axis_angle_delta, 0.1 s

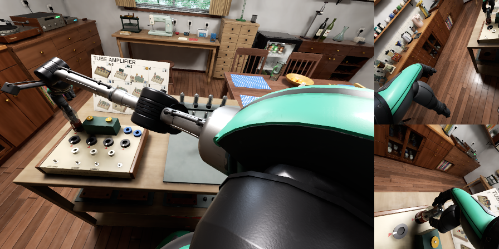R 737 -119 164, 2 0 -100, 100 -1 2, 30, tips 16 24 124, 24 68 125, 7 69 125, -10 43 56, -22 42 51. L 310 415 395, 0 0 -100, -100 0 0, 96, tips 15 12 123, 21 -106 124, 4 -106 125, -13 -107 122, -28 -104 102. Base. Head -50 40. Camera 95 -65 553, 42 -58 -69, -76 -64 7

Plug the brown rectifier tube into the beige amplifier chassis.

right position: 0.0 0.0 -0.4; rotation: 0.39 -0.92 -0.04 0.1; gripper: 1.5; thumb: 0.4 3.4 -1.3; index: -0.2 -1.7 -0.6; middle: -0.1 -1.8 -0.8; ring: 0.0 0.0 0.0; little: 0.0 0.0 0.0
left position: 0.0 0.0 0.0
base: 0.0 0.0 0.0
